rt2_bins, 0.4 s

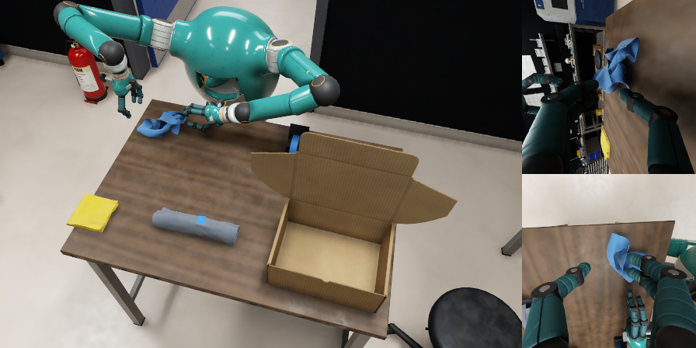R 418 -216 160, -6 0 -100, -100 0 6, 52, tips 0 -35 146, 12 34 147, -12 34 146. L 346 -53 69, 2 -93 -37, 2 37 -93, 29, tips 0 23 145, 12 -22 147, -12 -23 147. Base. Camera 1321 470 1184, -58 -15 -80, -25 97 1

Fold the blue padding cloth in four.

0 128 128 128 128 128 128 149 128 128 128 128 128 128 128 128 128 129 124 128 123 109 124 197 128 128 128 128 128 128 128 128 128 128 128 128
